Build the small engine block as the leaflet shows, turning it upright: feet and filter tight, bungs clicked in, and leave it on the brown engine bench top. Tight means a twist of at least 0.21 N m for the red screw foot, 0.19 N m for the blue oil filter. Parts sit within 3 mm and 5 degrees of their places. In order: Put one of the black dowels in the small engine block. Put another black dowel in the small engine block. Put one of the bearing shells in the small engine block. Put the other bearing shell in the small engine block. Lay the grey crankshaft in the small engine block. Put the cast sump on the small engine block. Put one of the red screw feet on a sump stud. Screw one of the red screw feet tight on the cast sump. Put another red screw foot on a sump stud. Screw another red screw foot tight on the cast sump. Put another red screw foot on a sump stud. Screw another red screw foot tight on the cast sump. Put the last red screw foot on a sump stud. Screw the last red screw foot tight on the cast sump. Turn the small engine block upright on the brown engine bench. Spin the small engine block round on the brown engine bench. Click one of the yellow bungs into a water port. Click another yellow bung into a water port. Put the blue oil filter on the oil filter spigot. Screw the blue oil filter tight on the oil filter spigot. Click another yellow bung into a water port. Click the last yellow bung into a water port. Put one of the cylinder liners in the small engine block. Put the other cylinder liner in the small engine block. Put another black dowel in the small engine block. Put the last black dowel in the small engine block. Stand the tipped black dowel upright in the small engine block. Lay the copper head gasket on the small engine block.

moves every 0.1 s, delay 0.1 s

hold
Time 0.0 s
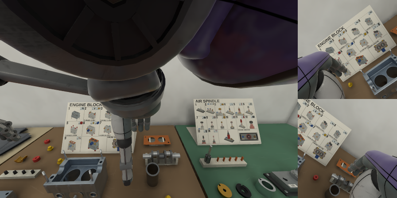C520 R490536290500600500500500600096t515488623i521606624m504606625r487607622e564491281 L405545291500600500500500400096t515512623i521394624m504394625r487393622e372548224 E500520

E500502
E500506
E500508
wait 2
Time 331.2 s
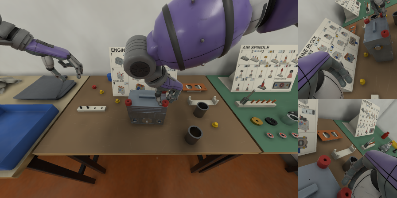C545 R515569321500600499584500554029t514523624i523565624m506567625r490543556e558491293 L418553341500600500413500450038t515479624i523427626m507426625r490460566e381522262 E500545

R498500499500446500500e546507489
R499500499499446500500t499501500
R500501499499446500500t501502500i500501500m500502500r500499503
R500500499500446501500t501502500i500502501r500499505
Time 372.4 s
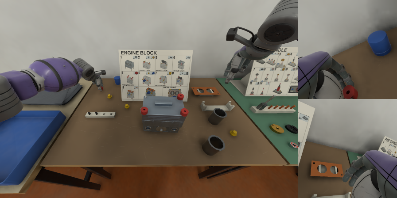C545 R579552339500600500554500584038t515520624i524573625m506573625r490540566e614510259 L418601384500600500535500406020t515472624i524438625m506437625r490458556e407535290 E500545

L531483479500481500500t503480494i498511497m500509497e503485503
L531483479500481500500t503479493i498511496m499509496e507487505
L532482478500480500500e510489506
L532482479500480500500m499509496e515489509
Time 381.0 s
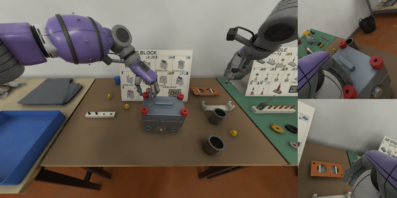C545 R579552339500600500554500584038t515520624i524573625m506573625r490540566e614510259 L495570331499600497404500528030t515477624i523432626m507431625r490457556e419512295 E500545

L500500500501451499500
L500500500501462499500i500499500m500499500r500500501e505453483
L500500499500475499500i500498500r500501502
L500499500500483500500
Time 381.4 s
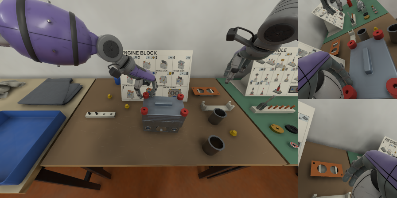C545 R579553339500600500554500584038t515520624i524573625m506573625r490540566e614510259 L495570331502600498408501461030t515477624i523432626m507432625r490457556e414496287 E500545

L500500500500486500500t500499500r500502504
L500500500500486500500r500501505
L500500500500485501500i501501500r500501505
L499500500500485501500r500501504e532470489
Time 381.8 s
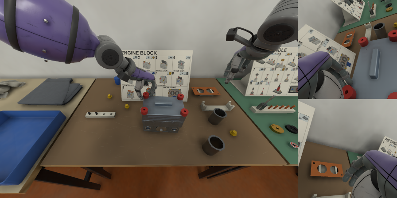C545 R579553339500600500554500584038t515520624i524573625m506573625r490540566e614510259 L495570331503600498420501441030t515476624i523430626m507431625r490459560e421484283 E500545

L499500500500484501500r500501503e520483492
L500500500500482500500e511492496
L500500500500481500500e501500500
L500500501500480500500r500500501e492508505
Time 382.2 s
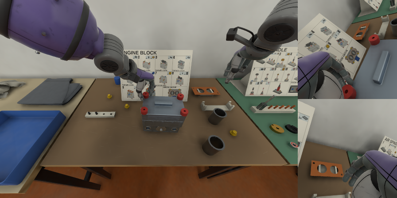C545 R579552339500600500554500584038t515520624i524573625m506573625r490540566e614510259 L495570331502600498436500423030t515476624i524431626m507431625r490460565e431475280 E500545

L500500501500480500500e490512508
L501499501501479500500e493513509
L501500500501468500500e498519514
L500501500500455500500e506527522
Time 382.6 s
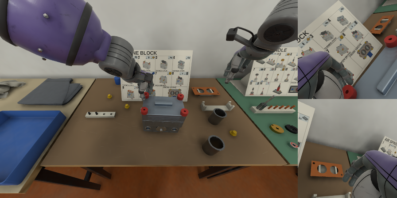C545 R579553339500600500554500584038t515520624i524573625m506573625r490540566e614510259 L495570332503600500462501408030t515476624i524431626m507431625r490460566e428479283 E500545

L500500500500447500500e515533527
L500500500500447500500e526532526
L500501499500446501500e535527522
L500501499500446501500e540522517
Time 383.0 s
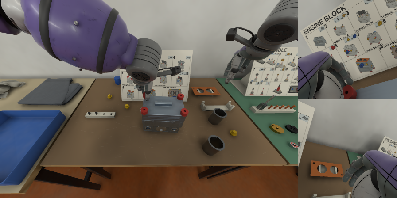C545 R579553339500600500554500584038t515520624i524573625m506573625r490540566e614510259 L495570332503600502532501405030t515476624i524431626m507431625r490460566e433492293 E500545

L501501499499447501500e540516511
L500501499499446501500e542510506
L501501499499446500500
L501501499500449500500e531512503
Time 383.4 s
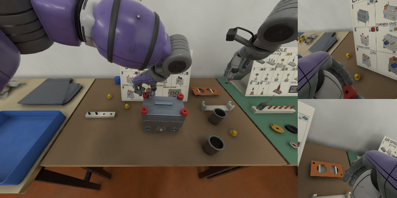C545 R579552339500600500554500584038t515520624i524573625m506573625r490540566e614510259 L495570332500600503594501466030t515476624i524431626m507431625r490460566e453500298 E500545

L500501499500467501500
L500500500500487501500
hold
L500500500
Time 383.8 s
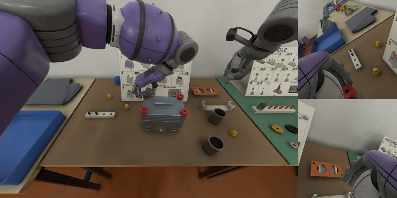C545 R579553339500600500554500584038t515520624i524573625m506573625r490540566e614510259 L495570331499600503600501506030t515476624i524431626m507431625r490460566e458502298 E500545

Lt500498500i500504499m499502500
L500498500500503500500t500495500i500506499m499504500
L500496500500507500500t500495500i500506500m500504500
L499496500500516499500t500495500m500504500
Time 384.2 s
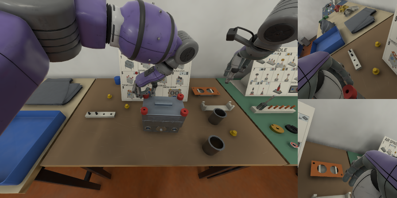C545 R579552339500600500554500584038t515520624i524573625m506573625r490540566e614510259 L495569331499600503600501503024t515473624i524435625m506434625r490460566e458502298 E500545

L499498500500526499500t500495499i499501500m500501500e487486496
L500499500500538500500t501485496i499505498m500505498r500500498
L500499500500547500500t501476491i498509496m500509496r500500497
L499499500500553500500
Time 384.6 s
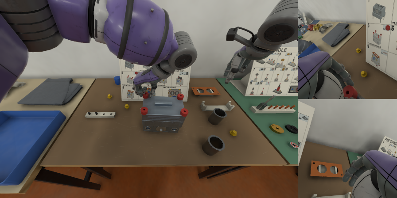C545 R579553339500600500554500584038t515520624i524573625m506573625r490540566e614510259 L495569331500600503591501459020t517471624i524437625m506436625r490460565e453498297 E500545

L499499500500554500500t500477492i498511497m499511496r500500497e453500496
L499499500500554500500t499478493m499510496r500500497
L499499500500555499500t499479493
L499499500500555499500t499480493i499509497m500508497r500500497e447506486
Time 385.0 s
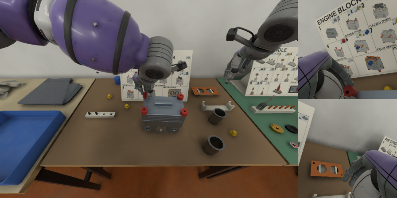C545 R579553339500600500554500584038t515520624i524573625m506573625r490540566e614510259 L495569331502600501526501403018t517470624i523438625m506436624r490460561e429497294 E500545

L499499500500554499500t498482494i499508497
L499499500500552499500t498484495i500507498m500507498r500499497
L499499501500549499500t498485496m500507498e468511487
L499499501500545499500t498486496r500499498
